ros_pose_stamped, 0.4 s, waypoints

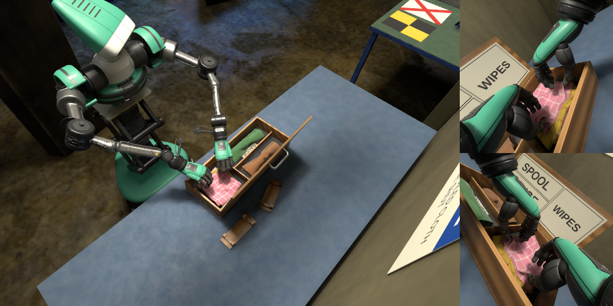R 667 -45 893, 25 13 -96, 85 45 28, 22, tips 15 28 124, 21 65 125, 4 65 125, -13 66 122, -28 68 109. L 676 48 892, 21 -17 -96, -76 60 -27, 23, tips 15 -28 124, 21 -66 125, 4 -66 125, -13 -66 122, -28 -68 109. Base. Camera 1178 -475 2069, -37 43 -82, 74 67 2
right_pose: {position: {x: 0.6669, y: -0.0451, z: 0.8925}, orientation: {x: 0.510, y: 0.848, z: 0.120, w: 0.075}}
right_gripper: {position: 0.0221}
right_thumb: {thumb_x: 0.0149, thumb_y: 0.0281, thumb_z: 0.1244}
right_index: {index_x: 0.0209, index_y: 0.0650, index_z: 0.1250}
right_middle: {middle_x: 0.0039, middle_y: 0.0654, middle_z: 0.1252}
right_ring: {ring_x: -0.0127, ring_y: 0.0657, ring_z: 0.1218}
right_little: {little_x: -0.0276, little_y: 0.0681, little_z: 0.1093}
left_pose: {position: {x: 0.6761, y: 0.0477, z: 0.8917}, orientation: {x: -0.432, y: 0.891, z: -0.125, w: 0.058}}
left_gripper: {position: 0.0226}
left_thumb: {thumb_x: 0.0153, thumb_y: -0.0280, thumb_z: 0.1239}
left_index: {index_x: 0.0212, index_y: -0.0655, index_z: 0.1255}
left_middle: {middle_x: 0.0042, middle_y: -0.0655, middle_z: 0.1251}
left_ring: {ring_x: -0.0125, ring_y: -0.0658, ring_z: 0.1217}
left_little: {little_x: -0.0275, little_y: -0.0678, little_z: 0.1089}
base: {forward: 0.0000, left: 0.0000, turn_left: 0.000}

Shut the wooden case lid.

right_pose: {position: {x: 0.6508, y: -0.0482, z: 0.9931}, orientation: {x: 0.506, y: 0.840, z: 0.163, w: 0.105}}
right_thumb: {thumb_x: 0.0149, thumb_y: 0.0277, thumb_z: 0.1243}
right_index: {index_x: 0.0208, index_y: 0.0659, index_z: 0.1250}
right_middle: {middle_x: 0.0040, middle_y: 0.0653, middle_z: 0.1251}
right_ring: {ring_x: -0.0125, ring_y: 0.0651, ring_z: 0.1218}
right_little: {little_x: -0.0275, little_y: 0.0683, little_z: 0.1094}
left_pose: {position: {x: 0.6556, y: 0.0570, z: 0.9928}, orientation: {x: -0.474, y: 0.859, z: -0.170, w: 0.091}}
left_gripper: {position: 0.0224}
left_thumb: {thumb_x: 0.0152, thumb_y: -0.0281, thumb_z: 0.1239}
left_ring: {ring_x: -0.0121, ring_y: -0.0664, ring_z: 0.1213}
left_little: {little_x: -0.0282, little_y: -0.0677, little_z: 0.1097}
